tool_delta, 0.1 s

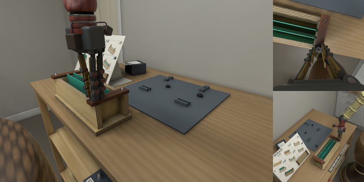R -131 183 417, 0 100 0, 85 0 -53, 24. Base. Camera 325, -1 40 92, 100 1 0

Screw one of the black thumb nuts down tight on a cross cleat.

R500500500500500507476
